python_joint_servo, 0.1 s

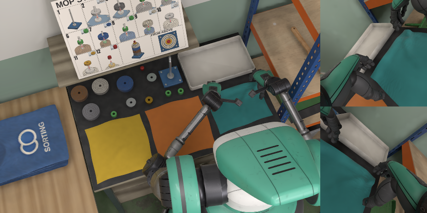R joints 12 20 -16 97 19 -65 6, 513 -194 59, 0 -1 -100, 98 20 0, 80, tips 15 -1 124, 21 94 125, 4 95 125, -13 95 122, -28 96 107. L joints 26 13 -47 92 6 -68 36, 485 -5 57, -1 -1 -100, -97 24 1, 80, tips 15 1 125, 21 -94 126, 4 -94 126, -13 -95 122, -28 -96 107. Torso joints 358. Base. Camera -261 254 1709, 41 -1 -91, -12 -99 -4
right.servo_j([0.217, 0.355, -0.271, 1.692, 0.326, -1.127, 0.103])
right.gripper.move(0.080)
right.move_thumb(0.015, -0.001, 0.124)
right.move_index(0.021, 0.094, 0.125)
right.move_middle(0.004, 0.095, 0.125)
right.move_ring(-0.013, 0.095, 0.122)
right.move_little(-0.028, 0.096, 0.107)
left.servo_j([0.452, 0.233, -0.824, 1.613, 0.113, -1.193, 0.622])
left.gripper.move(0.080)
left.move_thumb(0.015, 0.001, 0.125)
left.move_index(0.021, -0.094, 0.126)
left.move_middle(0.004, -0.094, 0.126)
left.move_ring(-0.013, -0.095, 0.122)
left.move_little(-0.028, -0.096, 0.107)
torso.move(0.358)
base.move(0.000, 0.000, 0.000)

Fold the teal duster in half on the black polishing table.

right.servo_j([0.205, 0.350, -0.277, 1.668, 0.318, -1.092, 0.100])
right.move_index(0.021, 0.095, 0.125)
right.move_little(-0.027, 0.095, 0.107)
left.servo_j([0.430, 0.229, -0.831, 1.598, 0.083, -1.171, 0.646])
left.move_thumb(0.015, 0.001, 0.124)
left.move_index(0.021, -0.095, 0.126)
left.move_ring(-0.013, -0.094, 0.122)
left.move_little(-0.028, -0.095, 0.107)
